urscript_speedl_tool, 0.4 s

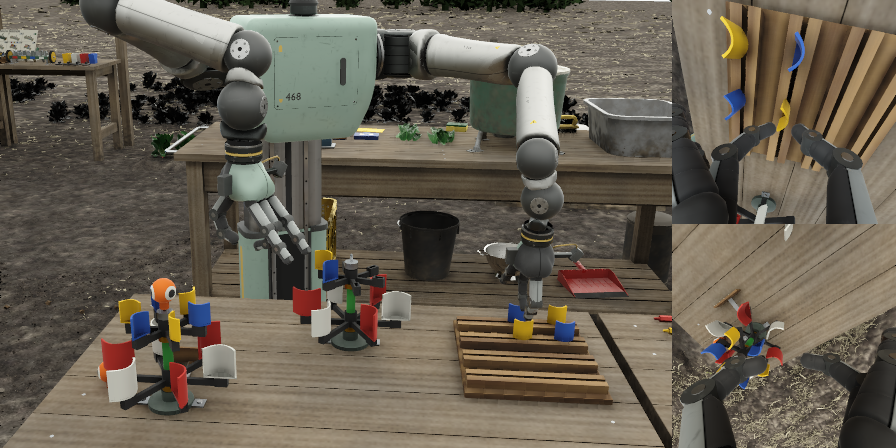R -145 416 1140, -1 100 1, 84 1 -54, 34, tips 0 -27 129, 23 102 129, 0 25 131, -23 101 131. L 381 612 1330, -1 99 11, 3 11 -99, 17, tips 0 18 144, 23 -102 129, 0 -17 146, -23 -100 131. Base. Camera 1550, 0 31 95, 100 -1 0

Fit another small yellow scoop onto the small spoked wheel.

speedl(in_tool([0.000, 0.000, 0.000, 0.00, 0.00, 0.00]), a=5) # right
rq_move(185) # right
set_thumb([0.000, 0.000, 0.000]) # right
set_index([0.000, 0.000, 0.000]) # right
set_middle([0.000, 0.000, 0.000]) # right
set_ring([0.000, 0.000, 0.000]) # right
speedl(in_tool([-0.002, 0.001, 0.002, 0.00, 0.00, 0.00]), a=5) # left
rq_move(220) # left
set_thumb([0.000, 0.000, 0.000]) # left
set_index([0.000, 0.000, 0.000]) # left
set_middle([0.000, 0.000, 0.000]) # left
set_ring([0.000, 0.000, 0.000]) # left
set_base([0.000, 0.000, 0.000])
